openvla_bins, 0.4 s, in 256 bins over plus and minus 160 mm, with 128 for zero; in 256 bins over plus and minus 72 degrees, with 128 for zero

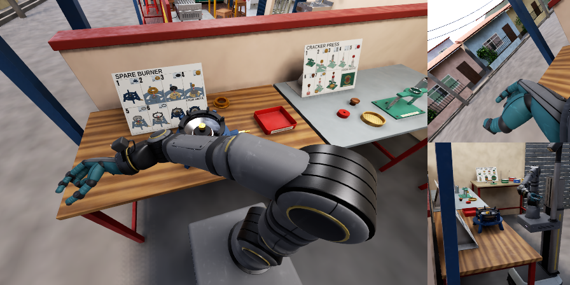R -303 104 335, -52 72 -47, -83 -29 47, 24, tips 13 13 105, 13 64 105, 5 37 63. Base. Camera 1456, 0 -64 -77

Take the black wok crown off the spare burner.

138 117 170 148 144 113 38 128 132 127 128 124 127 128 128 128 128 128 128
